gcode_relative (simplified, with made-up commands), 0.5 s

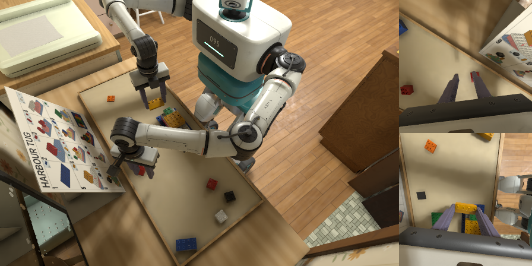R 378 -75 103, 0 -1 -100, -98 19 0, 63. L 573 139 71, 0 0 -100, 59 -81 0, 42. Base. Camera 638 489 816, -36 -40 -84, -77 64 2

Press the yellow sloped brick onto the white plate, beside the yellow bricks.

T1 G91 G1 X-16.3 Y106.3 Z0.6 A0.0 B0.1 C4.7 S52.8
